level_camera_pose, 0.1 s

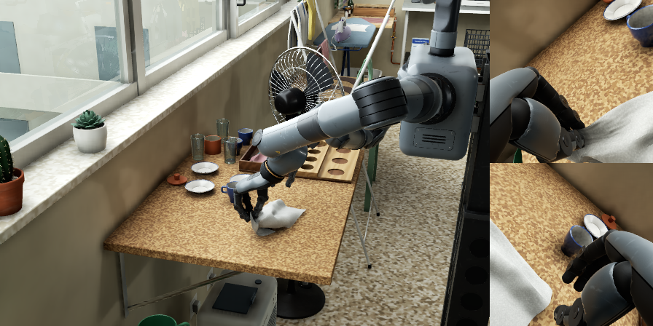R 105 719 1569, 0 100 -2, -97 0 24, 28, tips 16 25 123, 25 69 124, 6 69 125, -15 70 121. L 18 726 1389, 1 100 3, 94 0 -33, 0, tips 17 -37 123, 24 -51 125, 6 -52 125, -13 -47 121. Base. Camera 794, 0 39 92, 100 0 0
R526680642500600498403500524028t500500500i500500500m500500500r500500500 L505682597501600503594500467000t500500500i500500500m500500500r500500500 B500500500

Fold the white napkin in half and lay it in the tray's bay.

R522682639500600497403500524030t500499500i500501500 Lt504468484i498521490m500511494
